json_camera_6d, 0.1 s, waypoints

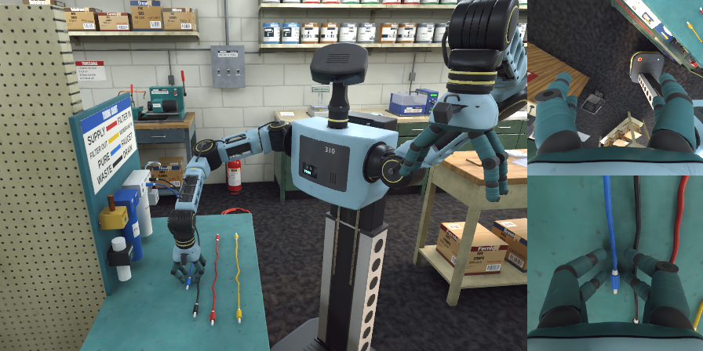R -244 332 1109, 0 89 46, 100 0 2, 22, tips 19 -19 131, 19 19 131, -19 18 131, -19 -19 131. L 297 3 533, 0 93 36, -65 -27 71, 112, tips 19 66 131, 19 -66 131, -19 -66 131, -19 66 131. Base. Camera 724, 0 -93 -36
{"right": {"position": [-0.244, 0.332, 1.109], "rotation": [-0.018, -0.463, 0.886, 1.000, -0.005, 0.018], "gripper": 0.022, "thumb": [0.019, -0.019, 0.131], "index": [0.019, 0.019, 0.131], "middle": [-0.019, 0.018, 0.131], "ring": [-0.019, -0.019, 0.131]}, "left": {"position": [0.297, 0.003, 0.533], "rotation": [-0.759, 0.237, -0.606, -0.651, -0.271, 0.709], "gripper": 0.112, "thumb": [0.019, 0.066, 0.131], "index": [0.019, -0.066, 0.131], "middle": [-0.019, -0.066, 0.131], "ring": [-0.019, 0.066, 0.131]}, "base": [0.000, 0.000, 0.000]}

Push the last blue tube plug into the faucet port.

{"right": {"position": [-0.244, 0.333, 1.111], "rotation": [-0.019, -0.465, 0.885, 1.000, -0.006, 0.018], "gripper": 0.011, "thumb": [0.019, -0.014, 0.131], "index": [0.019, 0.014, 0.131], "middle": [-0.019, 0.014, 0.131], "ring": [-0.019, -0.015, 0.131]}, "left": {"position": [0.296, 0.003, 0.533], "rotation": [-0.759, 0.237, -0.606, -0.651, -0.270, 0.710], "gripper": 0.112, "thumb": [0.019, 0.066, 0.131], "index": [0.019, -0.066, 0.131], "middle": [-0.019, -0.066, 0.131], "ring": [-0.019, 0.066, 0.131]}, "base": [0.000, 0.000, -0.001]}
